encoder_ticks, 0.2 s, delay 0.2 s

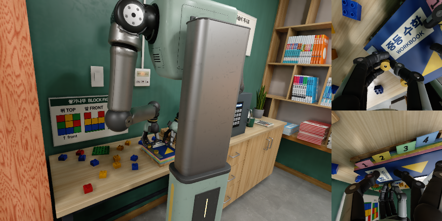R joints 25 45 -73 100 -41 -18 -62, 324 -74 58, -1 53 -85, -100 4 4, 31, tips 0 -25 145, 23 103 129, 0 24 147, -23 103 129. L joints -5 10 -47 101 16 -91 84, 321 36 62, 2 5 -100, -61 -79 -5, 16, tips 0 15 144, 23 -3 142, 0 -19 147, -23 -12 146. Torso joints 917. Base. Camera -562 388 534, 86 -43 -26, -43 -90 7
2329,2556,1218,3189,1587,1844,1340,31,0,-25,145,23,103,129,0,24,147,-23,103,129,1987,2162,1514,3195,2232,1013,3001,16,0,15,144,23,-3,142,0,-19,147,-23,-12,146,917,0,0,2048

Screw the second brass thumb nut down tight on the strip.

2331,2551,1216,3178,1580,1847,1342,34,0,-29,146,23,103,129,0,23,147,-23,103,129,1948,2165,1602,3223,1948,1048,2573,1,0,-3,135,23,-4,143,0,-5,143,-23,-5,142,917,0,0,2048
